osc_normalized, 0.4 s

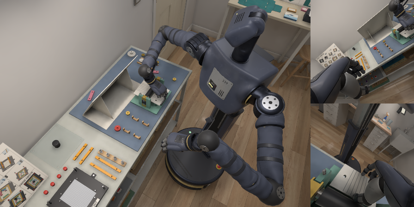R 234 -298 91, -7 -10 -99, -46 89 -5, 37, tips 16 10 125, 16 80 126, 6 45 62, -10 42 56, -22 42 51. L 461 120 342, 0 0 -100, -50 87 0, 34, tips 15 -23 125, 21 -72 125, 4 -71 126, -12 -72 122, -27 -74 109. Base. Camera 762 366 1194, -34 -46 -82, -83 56 4

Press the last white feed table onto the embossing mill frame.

[0.000, -0.002, -0.023, -0.015, 0.003, 0.000, 0.55, 0.000, 0.000, 0.000, 0.000, 0.000, 0.000, 0.000, 0.000, 0.000, 0.000, 0.000, 0.000, 0.000, 0.000, 0.000, 0.000, 0.000, 0.000, 0.000, 0.000, 0.000, 0.29, 0.000, 0.000, 0.000, 0.000, 0.000, 0.000, 0.000, 0.000, 0.000, 0.000, 0.000, 0.000, 0.000, 0.000, 0.000, 0.000, 0.000, 0.000]
